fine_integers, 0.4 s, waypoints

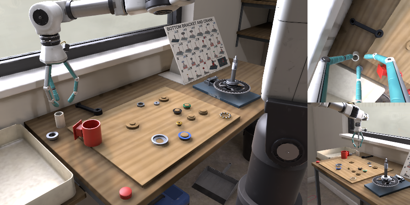R 693 -203 104, -1 1 -100, -92 39 1, 43, tips 0 -29 200, 24 14 199, -24 14 199. Base. Camera 76 456 532, 33 -82 -46, -93 -37 0
69250,-20299,10392,17394,-26113,-210,4304,0,-2857,19973,2388,1382,19941,-2396,1367,19919,0,0,0

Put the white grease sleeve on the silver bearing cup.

70472,-19243,8100,17312,-26240,-64,4341,0,-2858,19902,2414,1424,19930,-2428,1377,19926,9,0,2
